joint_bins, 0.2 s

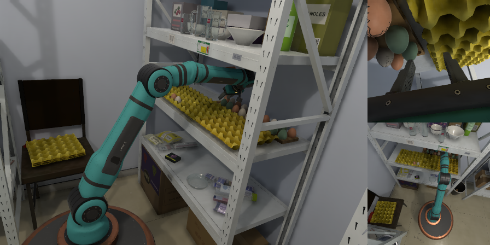R joints 69 24 72 45 82 -91, 509 -741 990, 68 19 -71, -27 96 0, 53. Base. Camera -827 -140 1410, 89 -24 -39, -22 -97 10

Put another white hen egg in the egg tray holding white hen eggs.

134 143 104 127 138 130 123 128 128 128
